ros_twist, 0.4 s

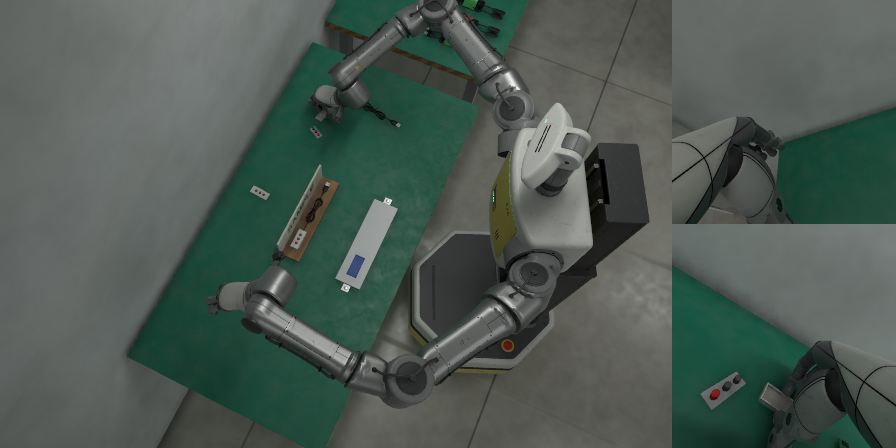R 619 -443 3, 3 -2 -100, 83 -56 4, 10, tips 17 32 121, 18 69 123, 7 47 78, -11 44 69. L 775 276 299, 0 0 -100, -100 0 0, 104, tips 9 10 133, 25 -112 135, 6 -113 135, -11 -113 131. Camera 505 637 1780, 3 -36 -93, -100 -4 -1

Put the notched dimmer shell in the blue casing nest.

right_twist: {linear: {x: 0.001, y: 0.000, z: 0.027}, angular: {x: 0.00, y: 0.00, z: 0.00}}
right_gripper: {position: 0.009}
right_thumb: {thumb_x: 0.000, thumb_y: 0.000, thumb_z: 0.000}
right_index: {index_x: 0.000, index_y: 0.000, index_z: 0.000}
right_middle: {middle_x: 0.000, middle_y: 0.000, middle_z: -0.003}
right_ring: {ring_x: 0.000, ring_y: 0.000, ring_z: 0.000}
left_twist: {linear: {x: 0.001, y: 0.000, z: -0.001}, angular: {x: 0.00, y: 0.00, z: 0.00}}
left_gripper: {position: 0.104}
left_thumb: {thumb_x: 0.000, thumb_y: 0.000, thumb_z: 0.000}
left_index: {index_x: 0.000, index_y: 0.000, index_z: 0.000}
left_middle: {middle_x: 0.000, middle_y: 0.000, middle_z: 0.000}
left_ring: {ring_x: 0.000, ring_y: 0.000, ring_z: 0.000}
